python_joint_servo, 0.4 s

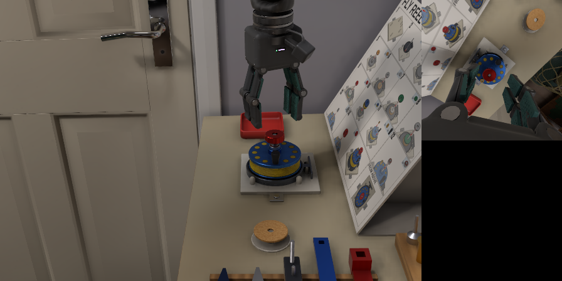R joints 135 -13 21 81 -8 -53 114, 806 100 134, 0 0 -100, -100 -8 0, 61. Torso joints 565. Camera 522 -711 548, 18 86 -48, 97 -24 -6
arm.servo_j([2.359, -0.229, 0.372, 1.420, -0.134, -0.923, 1.995])
arm.gripper.move(0.061)
torso.move(0.565)

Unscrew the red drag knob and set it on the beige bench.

arm.servo_j([2.354, -0.243, 0.357, 1.415, -0.112, -0.918, 2.040])
arm.gripper.move(0.048)
